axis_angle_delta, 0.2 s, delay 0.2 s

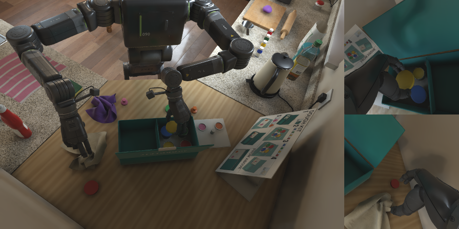R 533 -345 182, 1 1 -100, 98 18 1, 74, tips 15 2 125, 24 91 126, 6 91 125, -10 40 66, -21 39 60. L 504 7 156, 3 -8 -100, -92 -39 1, 52, tips 15 -10 125, 24 -77 126, 6 -77 126, -10 -43 56, -22 -42 51. Base. Camera 926 -199 988, -49 22 -85, 22 97 12

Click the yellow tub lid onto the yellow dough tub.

right position: 0.0 0.0 0.0; gripper: 7.4; index: 0.0 -0.1 0.0; middle: 0.0 -0.1 0.0; ring: 0.0 0.0 0.0; little: 0.0 0.0 0.0
left position: 3.5 -1.0 -0.5; rotation: 0.03 -0.02 1.00 16.6; gripper: 3.7; thumb: 0.1 -1.5 -0.1; index: -0.1 0.7 -0.1; middle: 0.1 0.9 -0.2; ring: 0.0 0.1 0.0; little: 0.0 0.0 0.0
base: 0.0 0.0 0.0
